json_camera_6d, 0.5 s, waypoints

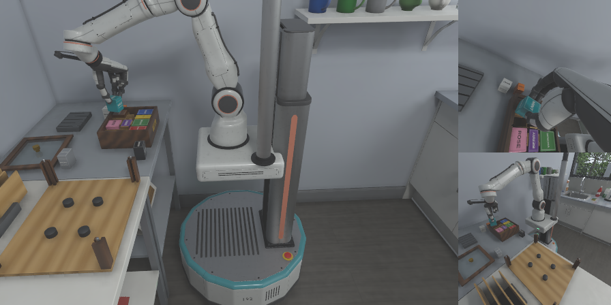R -487 -235 1276, 2 82 57, 27 -55 79, 35, tips 21 38 176, 34 95 178, 9 95 178, -14 60 80, -31 59 72. Base. Camera 1441, -1 -83 -55
{"arm": {"position": [-0.487, -0.235, 1.276], "rotation": [-0.964, -0.138, 0.227, 0.265, -0.552, 0.791], "gripper": 0.035, "thumb": [0.021, 0.038, 0.176], "index": [0.034, 0.095, 0.178], "middle": [0.009, 0.095, 0.178], "ring": [-0.014, 0.060, 0.080], "little": [-0.031, 0.059, 0.072]}, "base": [0.000, 0.000, 0.000]}

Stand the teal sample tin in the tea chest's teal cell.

{"arm": {"position": [-0.476, -0.160, 1.176], "rotation": [-1.000, 0.026, -0.015, -0.027, -0.559, 0.828], "gripper": 0.021, "thumb": [0.023, 0.058, 0.171], "index": [0.032, 0.085, 0.176], "middle": [0.009, 0.084, 0.174], "ring": [-0.014, 0.061, 0.080], "little": [-0.031, 0.059, 0.072]}, "base": [0.000, 0.000, 0.000]}
